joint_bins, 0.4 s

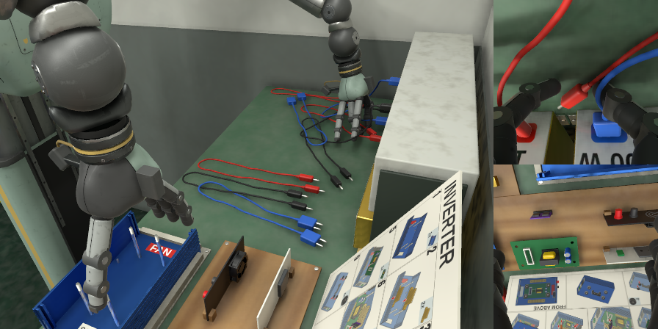R joints 123 50 -124 117 -74 15 62, 474 -280 215, 0 0 -100, 0 100 0, 126, tips 0 -75 145, 23 74 147, 0 74 147, -23 74 147. L joints 77 61 -100 76 -47 0 1, 622 450 21, 33 -11 -94, 25 97 -3, 28, tips 0 25 145, 23 -102 129, 0 -21 147, -23 -101 131. Torso joints 778. Base. Camera 759 -523 567, -38 73 -57, 91 42 -7

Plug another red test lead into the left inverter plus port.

128 128 128 128 128 128 128 255 128 128 128 128 128 128 128 128 128 128 128 128 128 128 128 128 128 128 128 43 128 128 127 128 128 128 128 132 128 128 128 127 128 128 128 128
